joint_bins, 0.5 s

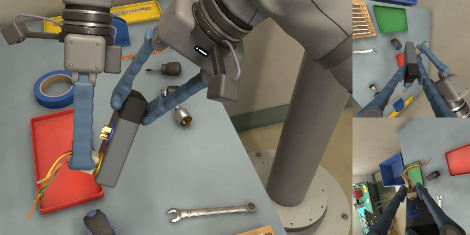R joints 78 -4 -63 57 -141 83 50, 701 175 253, 36 46 -81, -22 -80 -56, 27. L joints 64 43 -46 113 -151 104 -99, 613 167 300, 56 -30 -78, 66 -42 63, 30. Camera 731 523 685, -30 -60 -74, -88 47 -2

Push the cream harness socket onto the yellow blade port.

125 130 131 132 127 126 138 27 128 128 128 128 128 128 128 31
